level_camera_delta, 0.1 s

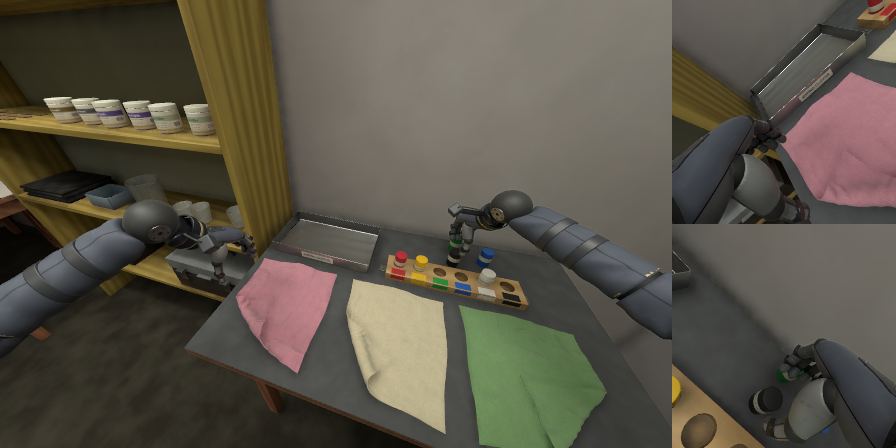R 371 446 516, 0 100 0, 11 0 99, 58, tips 15 10 124, 21 83 125, 4 83 125, -13 84 122, -28 86 110. L -245 409 394, 0 100 1, -45 1 -89, 79, tips 15 1 125, 21 -94 126, 4 -94 125, -12 -95 122, -28 -95 107. Base. Camera 532, 0 58 81, 100 0 0

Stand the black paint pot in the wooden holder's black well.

R500506500500500500499t500503500i500498500m500498500r500498500l501498500 L500500500500500500499t500500500i500500500m500500500r500500500l500500500 B500500500
